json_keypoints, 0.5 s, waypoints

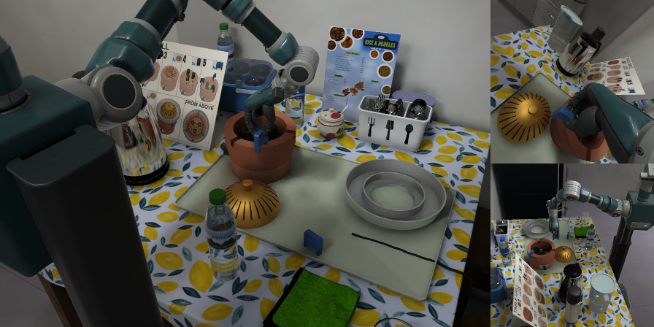R 40 -570 221, 0 -1 -100, 97 23 0, 9, tips 16 34 124, 24 59 125, 6 57 126, -10 43 56, -22 42 51. Base. Camera -560 183 845, 53 -60 -60, -77 -63 -4
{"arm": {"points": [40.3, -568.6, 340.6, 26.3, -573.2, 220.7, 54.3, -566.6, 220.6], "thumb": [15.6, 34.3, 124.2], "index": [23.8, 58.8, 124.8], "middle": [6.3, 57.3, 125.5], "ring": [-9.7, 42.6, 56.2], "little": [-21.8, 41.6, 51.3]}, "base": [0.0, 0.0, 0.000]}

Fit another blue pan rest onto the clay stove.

{"arm": {"points": [139.9, -579.8, 335.2, 130.6, -579.5, 215.1, 150.3, -582.6, 215.3], "thumb": [16.0, 51.4, 118.2], "index": [22.6, 52.1, 122.4], "middle": [5.9, 48.8, 121.4], "ring": [-9.8, 42.8, 55.8], "little": [-21.3, 41.2, 51.7]}, "base": [-0.1, 0.0, 0.000]}
